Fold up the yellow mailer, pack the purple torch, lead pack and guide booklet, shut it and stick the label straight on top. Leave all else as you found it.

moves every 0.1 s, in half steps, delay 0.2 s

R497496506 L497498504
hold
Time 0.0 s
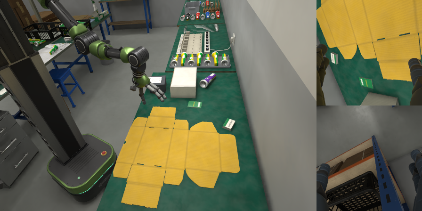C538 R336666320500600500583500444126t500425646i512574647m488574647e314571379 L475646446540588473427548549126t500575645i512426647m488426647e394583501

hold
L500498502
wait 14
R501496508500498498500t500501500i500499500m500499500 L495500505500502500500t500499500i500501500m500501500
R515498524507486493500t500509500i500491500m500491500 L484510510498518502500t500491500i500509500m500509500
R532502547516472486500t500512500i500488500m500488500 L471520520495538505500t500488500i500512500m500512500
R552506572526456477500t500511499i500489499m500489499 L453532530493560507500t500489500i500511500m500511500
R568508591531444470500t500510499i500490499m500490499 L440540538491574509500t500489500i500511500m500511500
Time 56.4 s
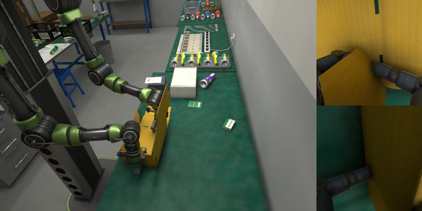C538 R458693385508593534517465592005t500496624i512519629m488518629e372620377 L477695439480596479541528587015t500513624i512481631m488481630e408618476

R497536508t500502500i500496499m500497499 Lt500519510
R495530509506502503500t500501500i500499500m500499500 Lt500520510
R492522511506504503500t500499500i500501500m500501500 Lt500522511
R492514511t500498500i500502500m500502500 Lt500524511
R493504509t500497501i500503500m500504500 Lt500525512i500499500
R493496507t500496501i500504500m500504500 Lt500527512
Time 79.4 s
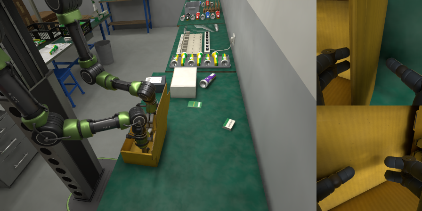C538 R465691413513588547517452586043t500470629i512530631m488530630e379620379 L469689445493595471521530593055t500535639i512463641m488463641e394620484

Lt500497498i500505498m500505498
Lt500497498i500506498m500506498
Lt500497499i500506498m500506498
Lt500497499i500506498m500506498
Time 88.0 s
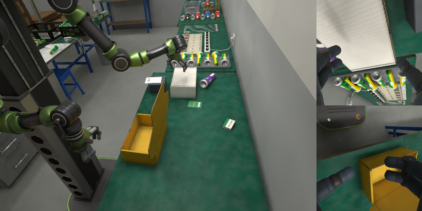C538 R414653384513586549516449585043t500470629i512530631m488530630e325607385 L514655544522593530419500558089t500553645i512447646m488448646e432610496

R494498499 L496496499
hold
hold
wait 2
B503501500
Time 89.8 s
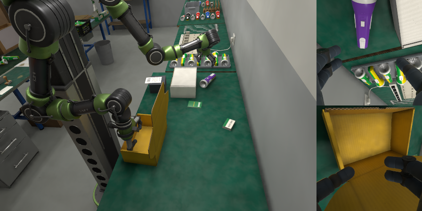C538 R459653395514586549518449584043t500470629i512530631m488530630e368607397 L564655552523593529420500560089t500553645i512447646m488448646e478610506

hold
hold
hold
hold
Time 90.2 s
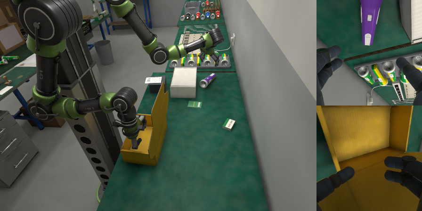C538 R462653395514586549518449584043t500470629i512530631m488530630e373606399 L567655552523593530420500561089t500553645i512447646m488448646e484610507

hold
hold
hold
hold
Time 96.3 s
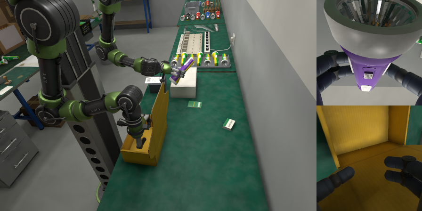C538 R468650394515586549519449584043t500470629i512530631m488530630e381611398 L517638496592539509483517597036t500526628i512473630m488473630e407607529

L412486427512588514500t500491497
L414490425514588514500
L414494425516588514500
L414498425518588513500
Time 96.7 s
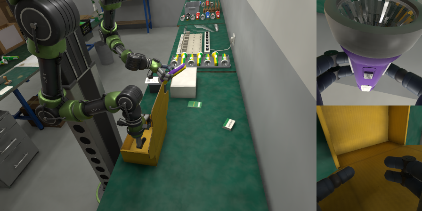C538 R468650394515586549519449584043t500470629i512530631m488530630e380611398 L502635483583545468531511595036t500526628i512473630m488473630e409592555

L412504423521588511500
L413514417523586509500
L414522409525584506500
L419534403528580500500
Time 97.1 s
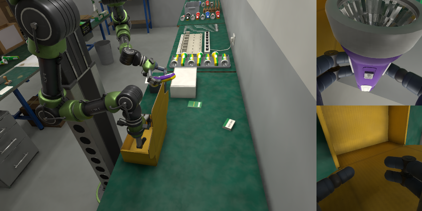C538 R468650394515586549519449584043t500470629i512530631m488530630e380611398 L488635470556556438571506570036t500526629i512473630m488473630e428581573

L424544396531574496500
L431554389531566494500
L440560382531560492500
L451566376536552491500
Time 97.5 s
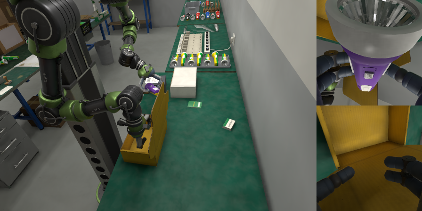C538 R468650394515586549519449584043t500470629i512530631m488530630e380611398 L475641454526567430594498533036t500526629i512473630m488473630e442584572

L460570373538548487500
L470570374542542488500
L479570382544538488500
L485558395542534490500
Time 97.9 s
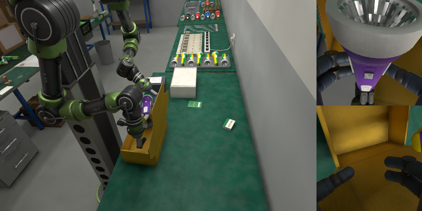C538 R468650394515586549519449584043t500470629i512530631m488530630e380611398 L466653434511579439599489503036t500526629i512473630m488473630e444600556

L491546412538528491500
L494528441525520494500
hold
hold
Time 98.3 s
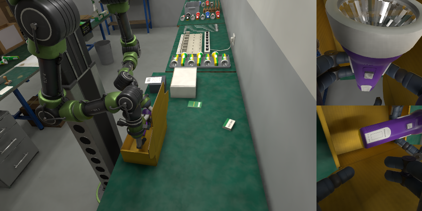C538 R468650394515586549519449584043t500470629i512530631m488530630e380611398 L464663418506590457597485482036t500526629i512473630m488473630e443613533

hold
hold
hold
hold
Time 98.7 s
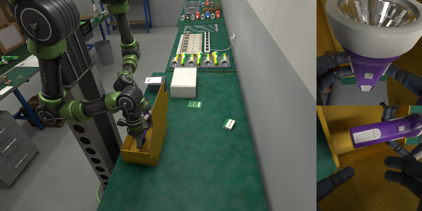C538 R468650394515586549519449584043t500470629i512530631m488530630e380611398 L464664416506592460596485478036t500526629i512473630m488473630e443615528

hold
L500500502
hold
hold
L502526502
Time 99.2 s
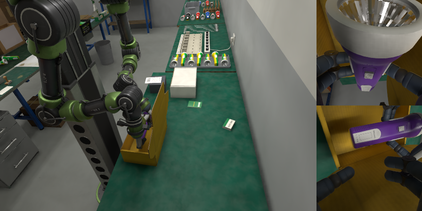C538 R468650394515586549519449584043t500470629i512530631m488530630e380611398 L464664416506592460596485478036t500526629i512473630m488473630e443615528

L502554500
L502580500
L500592500
L500598502
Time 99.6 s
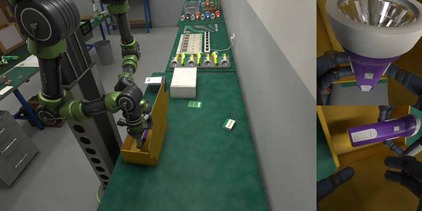C538 R468650394515586549519449584043t500470629i512530631m488530630e380611398 L464669416506592460596485479036t500526629i512473630m488473630e443615528

L500596502
L500578502
L498558502
L498536500
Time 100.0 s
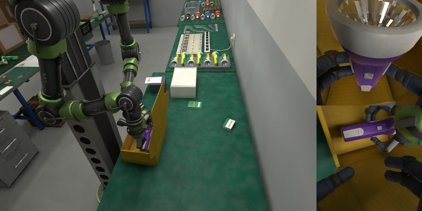C538 R468650394515586549519449584043t500470629i512530631m488530630e380611398 L464685416506592460596485479036t500526629i512473630m488473630e443616526

L498522500
hold
L500504502
hold
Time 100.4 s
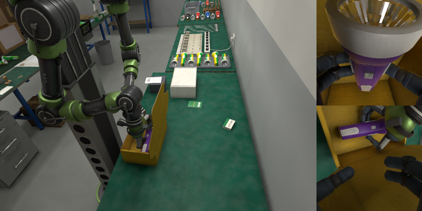C538 R468650394515586549519449584043t500470629i512530631m488530630e380611398 L464691416506591460596485479036t500526629i512473630m488473630e443616524

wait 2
L500500500t500493498i500506498m500507498
Lt500498499i500502499m500502499
Lt500501500i500499500m500499500
L498498500t500502500i500498500m500498500
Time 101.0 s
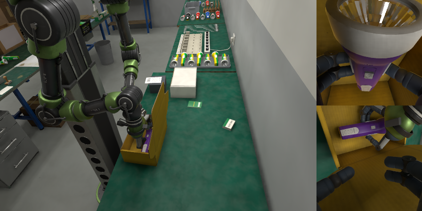C538 R468650394515586549519449584043t500470629i512530631m488530630e380611398 L464692416506592460596485479036t500526629i512473630m488473630e443616524

Lt500503500i500497500m500497500
Lt500504500i500496502m500496501
Lt500512511i500489512m500488511
Lt500518516i500483515m500485515
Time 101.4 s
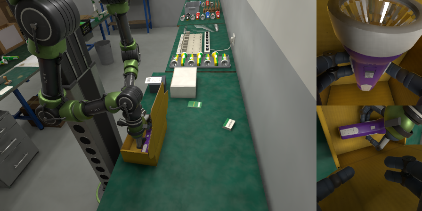C538 R468650394515586549519449584043t500470629i512530631m488530630e380611398 L464692416506592460596485479041t500529629i512471630m488471630e443616524

Lt500521513i500480512m500480512
Lt500523506i500464508m500476506
Lt500517502i500461504
Lt500511501i500457501
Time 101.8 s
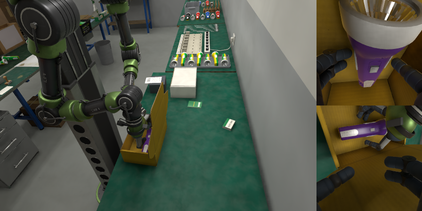C538 R468650394515586549519449584043t500470629i512530631m488530630e380611398 L464690416505592460596485478071t500548643i512465641m488454644e443616524

Lt500507500i500454497m500496500
Lt500508499i500454494
Lt500509498i500453491
Lt500510497i500453488
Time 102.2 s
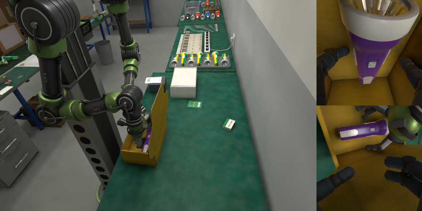C538 R468650394515586549519449584043t500470629i512530631m488530630e380611398 L464688416504592461597487478095t500560647i512459648m488436646e442616525

Lt500511497i500451487
Lt500512497i500449485
Lt500513496i500450483
Lt500514496i500450482
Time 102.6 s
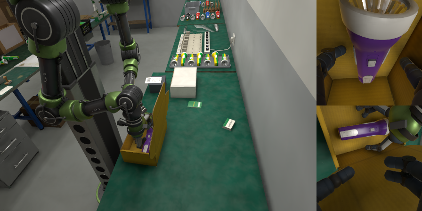C538 R468650394515586549519449584043t500470629i512530631m488530630e380611398 L464688416503592461597488478099t500560647i512453649m488435646e442616524

Lt500514496i500459482
Lt500513496i500482489
Lt500514496i500488493
Lt500515496i500491496
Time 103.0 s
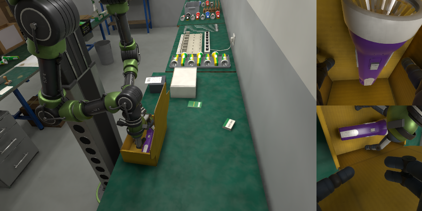C538 R468650394515586549519449584043t500470629i512530631m488530630e380611398 L464689416503592461597488478120t500563646i512417640m488435646e442616524

L502516502t500516495i500495498
L502514502i500498500
L502512502t500511497i500506503
L499500504t500501499i500512506m500502500
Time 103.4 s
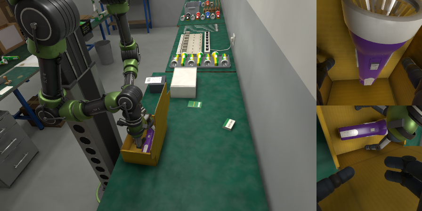C538 R468650394515586549519449584043t500470629i512530631m488530630e380611398 L464689416503592460597488478120t500563646i512417640m488435646e442616524

L495486503t500494501i500518508m500506502
L493460505t500488502i500521508m500510502
L492436503t500503499i500514504m500498500
L492416503i500506500
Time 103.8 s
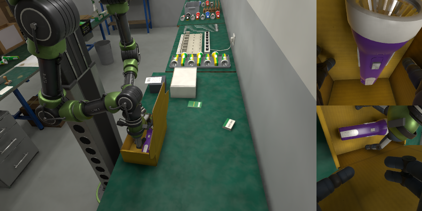C538 R468650394515586549519449584043t500470629i512530631m488530630e380611398 L463689416503592461597488478117t500563646i512421643m488437647e442616525

L494406501t500508498i500500499
L498402502
L500402502502498498500
L503408521509494495500
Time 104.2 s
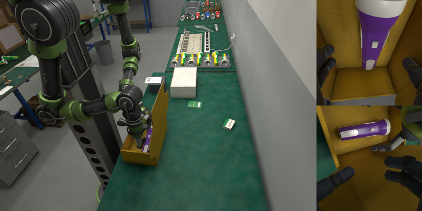C538 R468650394515586549519449584043t500470629i512530631m488530630e381611398 L462677417505592460596485479111t500565646i512436647m488436647e444615528

L508414542519490493500
L514410569528484490500
L518402585534478489500
L522396596536472487500
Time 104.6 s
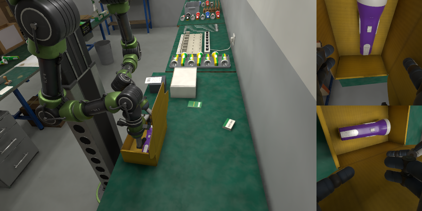C538 R468650394515586549519449584043t500470629i512530631m488530630e381611398 L463661419508593464597484480112t500565645i512436647m488436647e444615529

L530394601536468487500
L542396601534464487500
L557402597532460486500
L576412590529456484500
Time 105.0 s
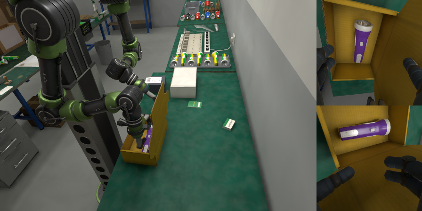C538 R468650394515586549519449584043t500470629i512530631m488530630e380611398 L467645434518597483597480490113t500565645i512436647m488436647e445615528

L595422583527452484500
L613436571523450481500
L626448563519448483500
L640466551515450482500
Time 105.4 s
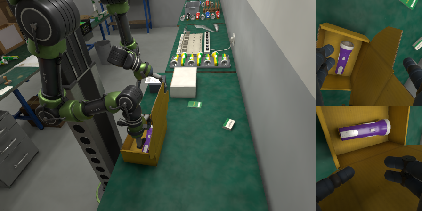C538 R468650394515586549519449584043t500470629i512530631m488530630e380611398 L478630449527596504596472509113t500565645i512436647m488436647e442616524

L648482538508452485500
L653504520502456488500
L655522504493462491500
L655540488486466496500
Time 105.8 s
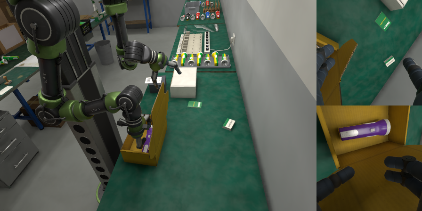C538 R468650394515586549519449584043t500470629i512530631m488530630e380611398 L499624458531593520588463532113t500566645i512436647m488436647e437619512

L651552477482472499500
L646562471478474501500
L642568466473478502500
L637574461471480502500
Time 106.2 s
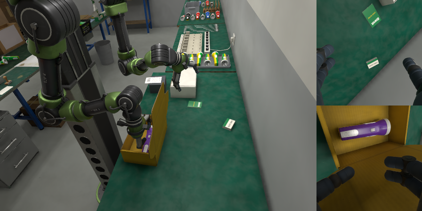C538 R468650394515586549519449584043t500470629i512530631m488530630e380611398 L523629458529593522579464551113t500565645i512436647m488436647e444620497

L633580459471480504500
L627586458469480504500
L623588457467480503500
L615590458465480503500
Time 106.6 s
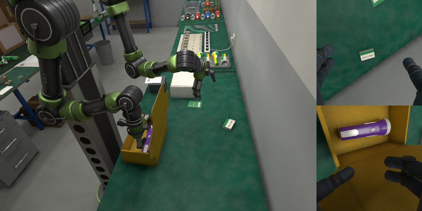C538 R468650394515586549519449584043t500470629i512530631m488530630e380611398 L545640451524596511572474564113t500565645i512436647m488436647e457618487

L607590459465478503500
L592582465467478503500
L573570472471480504500
L547548483479486503500
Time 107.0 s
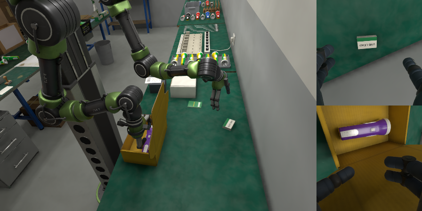C538 R468650394515586549519449584043t500470629i512530631m488530630e380611398 L564655444521598497565489575113t500565645i512436647m488436647e470614480

hold
hold
hold
hold
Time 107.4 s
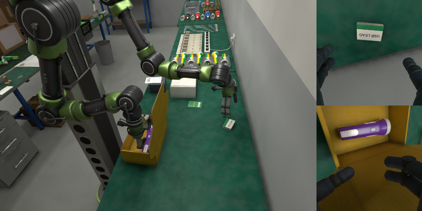C538 R468650394515586549519449584043t500470629i512530631m488530630e380611398 L574664440519597486558500582113t500565645i512436647m488436647e478611477

hold
L500530502t500495500i500504500m500504500
L498562500
L496590499t500495500i500504500m500504500
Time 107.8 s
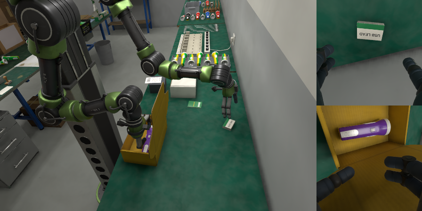C538 R468650394515586549519449584043t500470629i512530631m488530630e380611398 L574664440520597486558500582113t500565645i512436647m488436647e478611477

L496602499t500495500i500504500m500504500
L496600499t500495500i500504500m500504500
L496590501t500495500i500504500m500504500
L496570501t500495500i500504500m500504500
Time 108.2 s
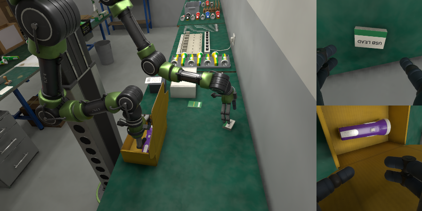C538 R468650394515586549519449584043t500470629i512530631m488530630e380611398 L574676440519597486557500582102t500559645i512441647m488440647e479610477

L496554501t500495500i500504500m500504500
L498534502t500495500i500504500m500504500
L500520500t500495500i500504500m500504500
Lt500495500i500505500m500504500
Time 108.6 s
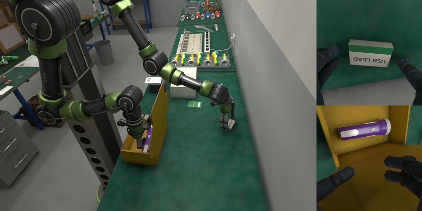C538 R468650394515586549519449584043t500470629i512530631m488530630e380611398 L574690440520597486557500582091t500553645i512445647m488445647e482609475

Lt500495500i500506500m500505500
L498508502502498498500t500495498i500506501m500505500
Lt500495496i500507501m500505500
L500508502t500494493i500508501m500505499
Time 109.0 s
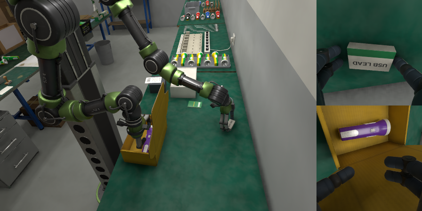C538 R468650394515586549519449584043t500470629i512530631m488530630e380611398 L574691439519597485558501582082t500547645i512447646m488450647e483608474

L500510502t500495493m500505498
L500512502t500495493m500505495
Lt500500501m500501500
L501512504
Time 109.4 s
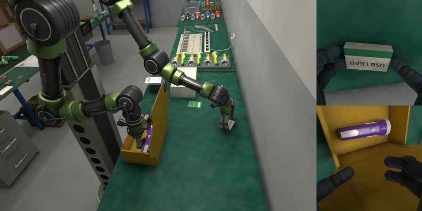C538 R468650394515586549519449584043t500470629i512530631m488530630e380611398 L574691439519597485558502582072t500540639i512448645m488456646e483608474

Lt500500502i500503502m500502501
Lt500494497i500506502m500506499
L500510502t500491496i500510502m500508498
L500504502t500490496i500512501m500509498
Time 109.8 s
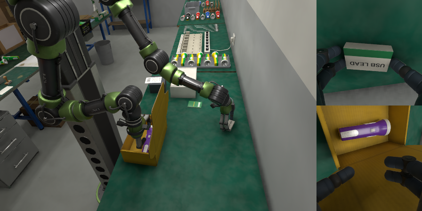C538 R468650394515586549519449584043t500470629i512530631m488530630e380611398 L574692439518597484558502582072t500541639i512447645m488456645e484607474

L500494502t500493498m500510499
L500476502m500512499
L499456504i500509501
L498432502i500503501m500513499
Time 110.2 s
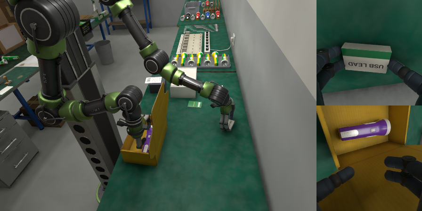C538 R468650394515586549519449584043t500470629i512530631m488530630e380611398 L574691439519597484558502582067t500536636i512450645m488455644e483608474

L496422501
L496438501
hold
hold
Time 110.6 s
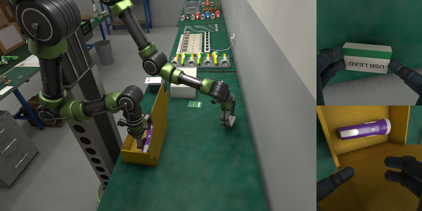C538 R468650394515586549519449584043t500470629i512530631m488530630e380611398 L574683440520597486557500582065t500537636i512454647m488456644e480610476

L500494500
hold
hold
R491488480493486503500 L489494506490484497500
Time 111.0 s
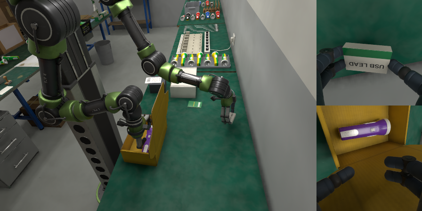C538 R468650394515586549519449584043t500470629i512530631m488530630e380611398 L574679440520597486557500582065t500537636i512454647m488456644e479610476

R484478455485472508500 L478490515481466493500
R479464422474456512500 L466484525471446490500
R478456402469448516500 L457480532466434487500
R492446386468448514500 L450476537462426486500
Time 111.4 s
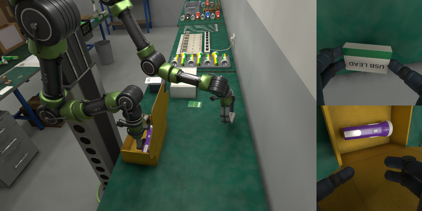C538 R467649391511588547515452586043t500470629i512530631m488530630e382611398 L573678440523596484551503586065t500537636i512454647m488456644e478611478

R509442384473458508500 L444474540460422486500
R536446402480488495500 L439472542460422486500
R559456430491522480500 L435470543459422488500
R572472462500548470500 L431468547461420488500
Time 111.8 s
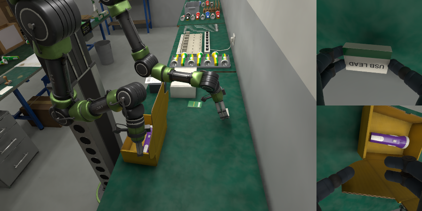C538 R466641374494594533493467594043t500470629i512530631m488530630e393615400 L566674445538590476516519597065t500537636i512454647m488456644e467616484

R579484485507562463500 L426468548461420490500
R580492504516566462500 L420466549461420490500
R581496514522562463500 L418464551461420490500
R574498517523552465500 L414462550463418493500
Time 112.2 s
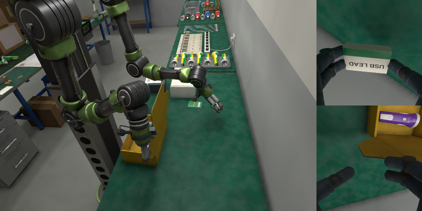C538 R477636365512595530506469595043t500470629i512530631m488530630e403618399 L556669452554581478475541588065t500537636i512454647m488456644e454619492

R564498517522540471500 L412462552464418495500
R543498512515526480500 L406460551466416497500
R523498507510514489500 L401460552466416499500
L396460550465416501500
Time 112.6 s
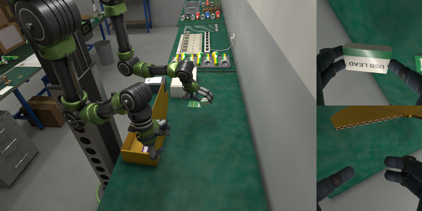C538 R490636367539586533527455585043t500470629i512530631m488530630e404618398 L542663461566574489444559558065t500537636i512455647m488456644e441620499

L390460549467416501500
L383460542469416504500
L375462536471416508500
L367470527474420512500
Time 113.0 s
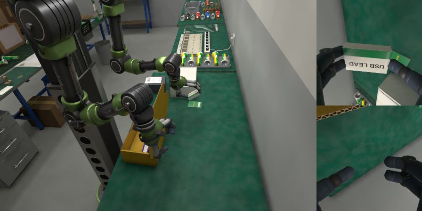C538 R493635368545582534530450581043t500470629i512530631m488530630e404618398 L526657469567574506426566514065t500537636i512455647m488456644e429619507

L358478516475426517500
L355488493477436521500
L359498471476444525500
L369508443474454527500
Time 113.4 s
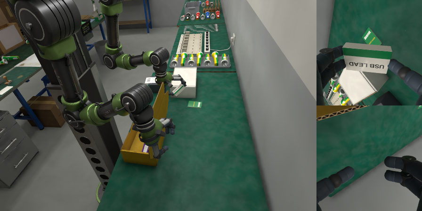C538 R493635368545582534530450581043t500470629i512530631m488530630e404618398 L505652474556579523426561471065t500537636i512455647m488456644e418615516

L381516418472462528500
L394520398471466530500
L404524385471466530500
L413526376471466532500
